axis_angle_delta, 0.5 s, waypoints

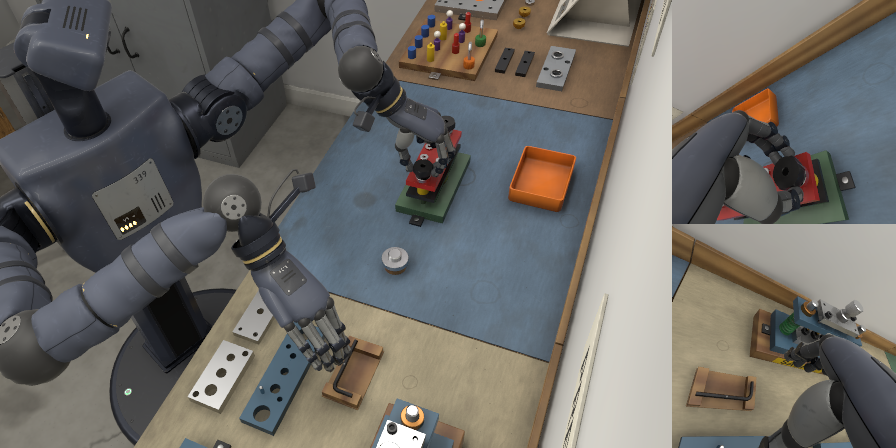R 573 38 152, 0 0 -100, 100 0 0, 96, tips 15 -12 123, 21 106 124, 4 106 125, -13 107 122, -28 104 102. L 442 414 113, 0 -1 -100, -80 -60 1, 30, tips 15 -24 124, 24 -69 125, 6 -69 125, -10 -42 56, -22 -42 51. Camera 1002 -218 915, -54 40 -74, 68 73 -10

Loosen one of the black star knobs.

right position: 0.0 -0.1 0.0; rotation: 0.98 0.19 -0.04 0.1
left position: 0.0 0.0 0.0; rotation: 0.00 0.00 1.00 63.1; gripper: 1.5; thumb: 0.2 -1.5 -0.4; index: -0.1 0.9 -0.2; middle: 0.0 0.7 -0.2; ring: -0.1 0.0 -0.1; little: 0.0 0.0 0.1
